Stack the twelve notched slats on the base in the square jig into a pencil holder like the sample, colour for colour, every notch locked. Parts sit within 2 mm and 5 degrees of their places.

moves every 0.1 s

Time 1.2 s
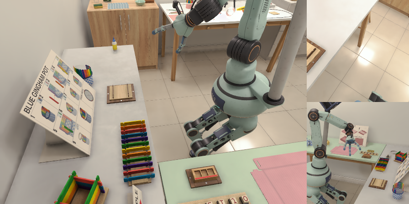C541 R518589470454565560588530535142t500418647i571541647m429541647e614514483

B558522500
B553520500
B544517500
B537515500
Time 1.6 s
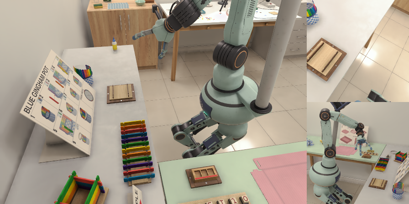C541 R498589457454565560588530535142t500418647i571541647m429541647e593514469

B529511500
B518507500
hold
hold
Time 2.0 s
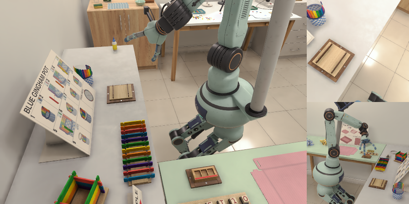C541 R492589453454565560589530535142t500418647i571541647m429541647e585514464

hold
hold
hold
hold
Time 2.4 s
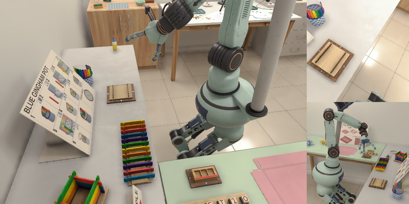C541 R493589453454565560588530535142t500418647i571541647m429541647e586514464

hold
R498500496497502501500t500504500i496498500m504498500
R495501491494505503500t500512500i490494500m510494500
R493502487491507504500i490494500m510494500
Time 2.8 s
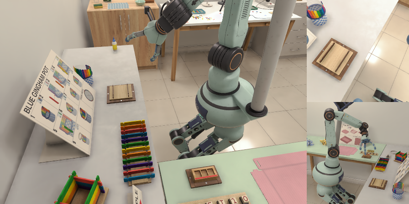C541 R492589450455567558589535529131t500426647i564537647m436537647e585514463

R492502485489509504500t500510499i491495499m509495499
R491503483487510504500t500507500i491495500m509495500
R491504480487511505500t500506500i490495500m510495500
R491504478486512505500t500505500i490494500m510494500
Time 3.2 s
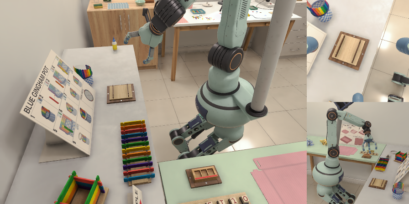C541 R488591442459575552589544507108t500435647i553531647m447531647e580514460

R491505478486512504500t500506500i490494500m510494500
R492506478486512504500t500507500i490494500m510494500
R492506477486512503500t500508500i490494500m510494500
R493506476486513503500t500508500i490494500m510494500
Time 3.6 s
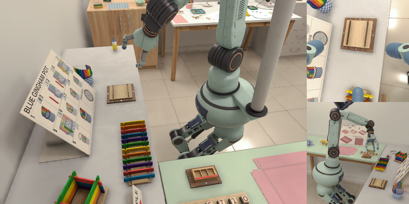C541 R485593432463583543586548481085t500444647i541524647m459524647e574515456

R494507476487513503500t500509500i490494500m510494500
R494507475487513502500t500509500i489494500m511494500
R494508475487513501500t500509500i489494500m511494500
R495509474487514501500t500512500i489494500m511494500
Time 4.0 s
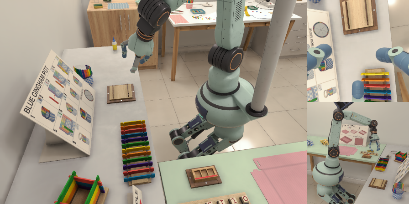C541 R482597420469589533578544455059t500455647i529517647m471517647e568516451

R496509474487514501500t500512500i489494500m511494500
R497509473488513500500t500512500i489494500m511494500
R498510473488514499500t500512500i489494500m511494500
R498511472488514499500t500512500i495497500m505497500
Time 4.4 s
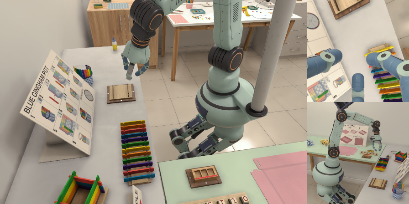C541 R481601408475594523565533432030t500470647i517510647m483510647e562517447

R498512472488514499500t500513500i496497500m504497500
R500513470489515498500t500510500i498499499m502499499
R501514471490515497500t500506497i489493495m511493495
R501515470490515496500t500505500i499499500m501499500
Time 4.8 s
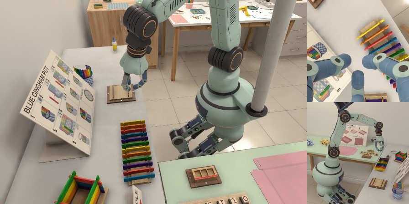C541 R481607395482598512549519415012t500482645i511506645m489506645e556520442

R502516470490515495500t500508497i490494495m510494495
R503518470491516495500t500515493i484491489m516491489
R504521470492515494500t500500501i504502502m496502502
R505526471493515493500t500495503i508505504m492505504
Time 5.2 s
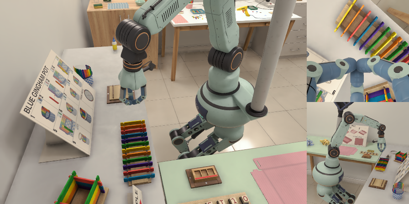C541 R483616381493600503528505404003t500488644i508503644m492503644e549523435

R504530473495514493500
R503536482497509495500
R502539492499504497500
R501538498
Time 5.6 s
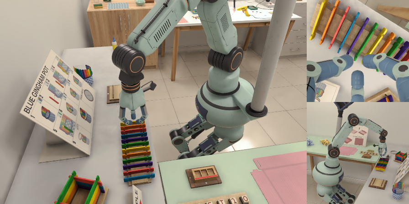C541 R485632374500600501517501401015t500484646i514508646m486507646e542529428

R500532500
R500525500499500500500
R501519500
R501511501
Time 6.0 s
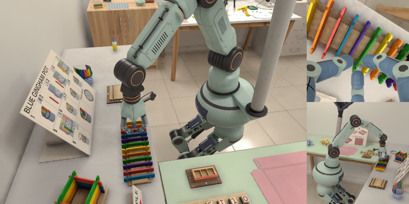C541 R485642374500600500516500401015t500484646i514508646m486508646e538533425

hold
R499500500
hold
R500501500
R499506500
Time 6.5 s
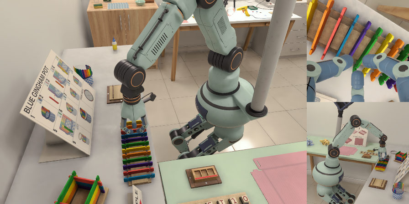C541 R485643374500600500517500401015t500484646i514508646m486508646e538533425

R498512500500499500500
R498516500
R498517499500499500500
R498515499
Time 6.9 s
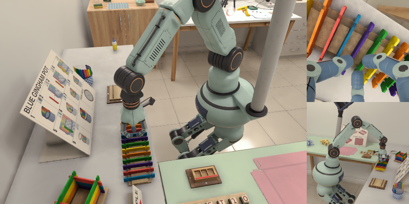C541 R484649374500600500518500402015t500484646i514508646m486508646e535535423

R499512500
R500507500
R500502500
hold
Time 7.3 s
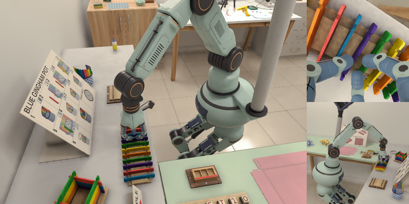C541 R483652374500600500518500402015t500484646i514508646m486508646e534537422

hold
R500504501500499500500
R500508501
R500510500
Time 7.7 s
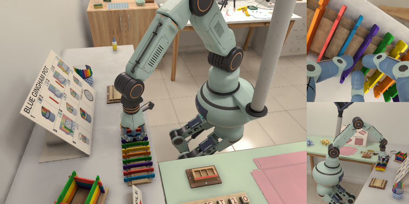C541 R483654374500600500519500402015t500484646i514508646m486508646e533538421

R500510500
R500509500
R500506500
R500503500
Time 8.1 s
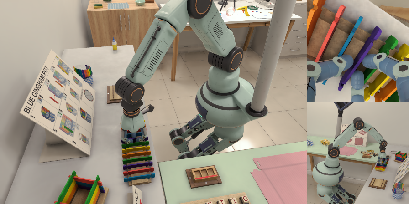C541 R483658374500600500519500402015t500484646i514508646m486508646e532539420

hold
hold
hold
Rt500505500i496498500m504498500
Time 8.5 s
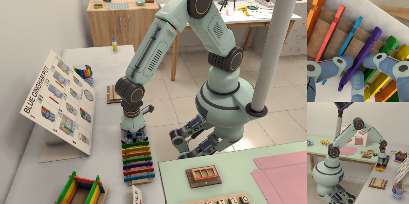C541 R483658374500600500519500402015t500484646i514508646m486508646e532539420

hold
Rt500505500i496498500m504498500
Ri495498500m505498500
Rt500499500i495497500m501500500
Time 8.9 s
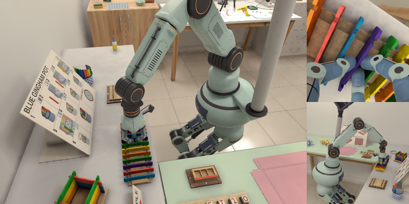C541 R483658374500600500519500402007t500488647i509506647m490506647e532539420

Rt500499500
Ri495496499m499500499
Rt500512494i487492491m514491492
Rt500523487i476485480m526484481
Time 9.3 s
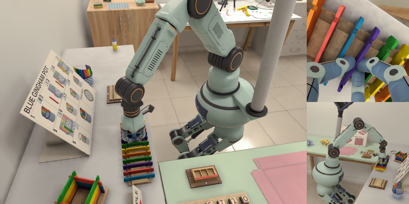C541 R483658374500600500519500402001t500488647i505504646m493504645e532539420

Rt500530479i470481469m533480470
R500495500t500528481m531482471
R500485500i470482470
R499474500499500501500
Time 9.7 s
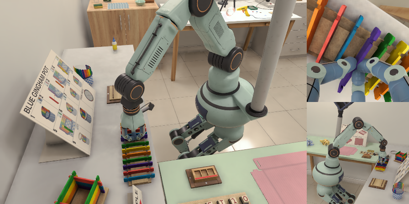C541 R483653374500600500519500402000t500490646i504504645m495504645e533538421

R498467501498500503500
R494464504495500506500
R490467508492500510500
R488471513490500513500
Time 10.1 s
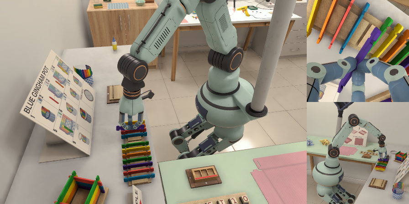C541 R480639376488599490519493402000t500490646i504504645m495504645e541530429

R489477517490501514500
R490482521490501514500
R489485524490501515500
R488487527492501516500
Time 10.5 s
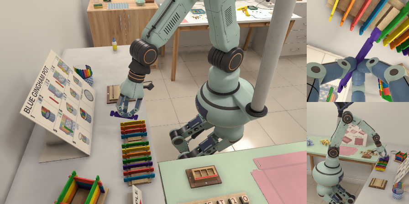C541 R474631386467591476521482404000t500490646i504504645m495504645e551522440

R488490529494501516500
R486492532495501516500
R484495538497502516500
R483497543501503514500
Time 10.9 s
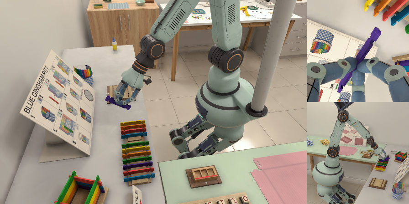C541 R467628400446579472523482404000t500490646i504504645m495504645e558519446

R482499547504503510500
R482500549507503506500
R483500551508504503500
R485500553509504502500
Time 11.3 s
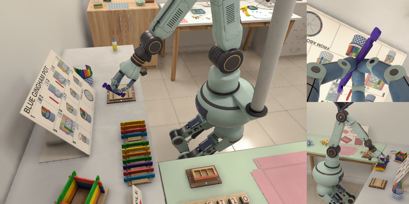C541 R460627421438576482520493402000t500490646i504504645m495504645e558518449

R487500553510504500500
R488500552510503496500
R489500549509503491500
R491501545508502487500
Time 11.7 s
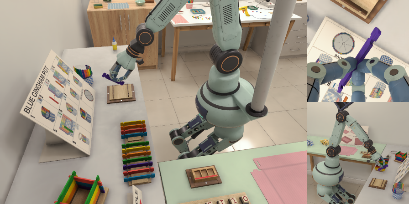C541 R456628442444583495516505401000t500490646i504504645m495504645e557518450

R493503539506502484500
R494505535505502482500
R495507530504502482500
R496509527502501482500
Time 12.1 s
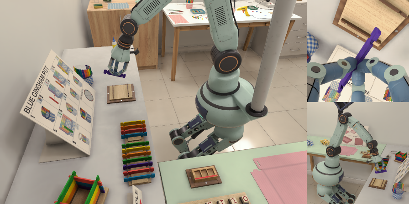C541 R454630456467594501516507401000t500490646i504504645m495504645e548522452

R497510524501501482500
R499511520500501483500
R503513517499500484500
R505515513499500486500
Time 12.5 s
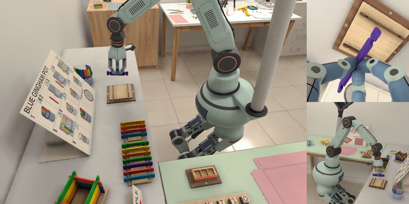C541 R455636465491600500516502401000t500490646i504504645m495504645e536528455

R505518509499501490500
R504521505500500493500
R502519502
R500514500500500499500
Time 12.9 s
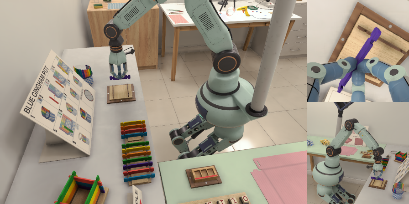C541 R457644467500600500516500401000t500490646i504504645m495504645e529533457

R500507500
hold
hold
R499506500
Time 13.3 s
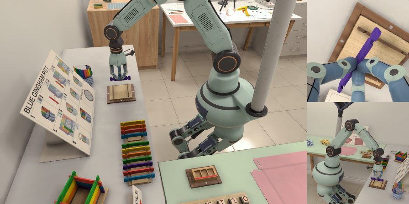C541 R457645467500600500516500401000t500490646i504504645m495504645e528533457

R497512500500499500500
R497514500500498500500
R498512500
R499507500
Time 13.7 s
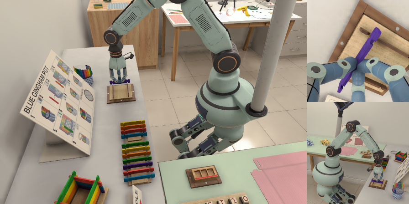C541 R456651467500600500518500402000t500490646i504504645m495504645e525536457

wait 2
R500500500
hold
R499503500
R499505500
R500506500
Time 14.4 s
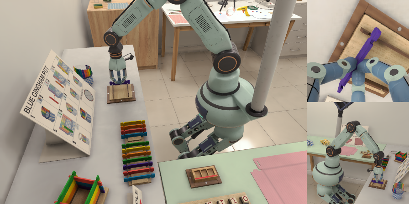C541 R455652467500600500518500402000t500490646i504504645m495504645e524537458

R500506500
R500506500
R500506500
R500507500
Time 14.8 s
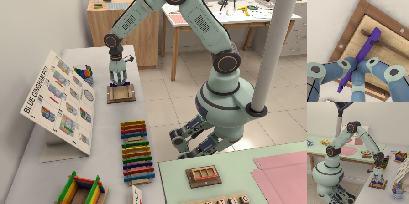C541 R455655467500600500518500402000t500490646i504504645m495504645e523538458

R500507500
R500504500
hold
R500501500
hold
Rt500521487i476485479m524485480
